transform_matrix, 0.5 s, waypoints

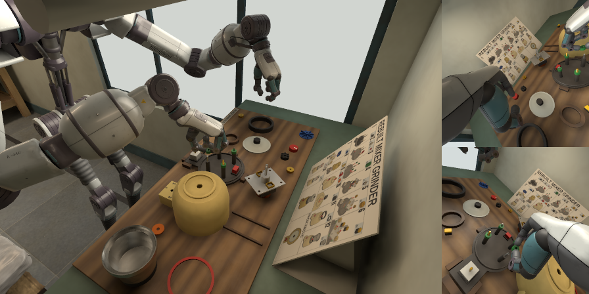R 680 -2 121, 0 0 -100, 94 35 0, 3, tips 25 40 133, 27 72 135, 9 56 78. L 740 303 196, 0 0 -100, -87 50 1, 13, tips 24 -35 133, 26 -82 136, 9 -55 92. Base. Camera 1026 -508 629, -40 67 -62, 87 50 -2
right matrix: -0.348 0.937 0.004 0.680 0.937 0.348 -0.002 -0.002 -0.003 0.004 -1.000 0.121; gripper: 0.003; thumb: 0.025 0.040 0.133; index: 0.027 0.072 0.135; middle: 0.009 0.056 0.078
left matrix: -0.495 -0.869 -0.005 0.740 -0.869 0.495 0.004 0.303 -0.001 0.006 -1.000 0.196; gripper: 0.013; thumb: 0.024 -0.035 0.133; index: 0.026 -0.082 0.136; middle: 0.009 -0.055 0.092
base: 0.000 0.000 0.000

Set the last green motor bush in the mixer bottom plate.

right matrix: -0.368 0.930 -0.007 0.672 0.930 0.368 -0.002 0.001 0.001 -0.007 -1.000 0.111; gripper: 0.000; thumb: 0.025 0.045 0.130; index: 0.028 0.066 0.133
left gripper: 0.014; thumb: 0.024 -0.034 0.133; index: 0.026 -0.083 0.135; middle: 0.009 -0.055 0.093
